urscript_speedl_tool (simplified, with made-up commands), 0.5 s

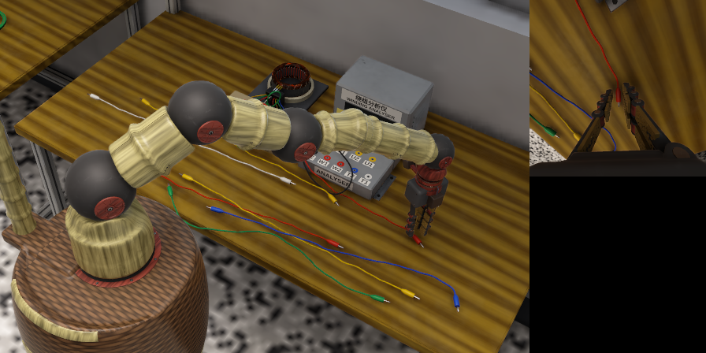R 399 1469 1193, -1 100 0, 88 1 48, 21. Base. Camera 1511, 0 73 68, 100 -1 0

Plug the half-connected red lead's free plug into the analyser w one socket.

speedl(in_tool([0.001, 0.002, 0.040, -0.01, -0.01, 0.00]), a=5)
rq_move(255)
set_base([0.000, 0.000, 0.000])
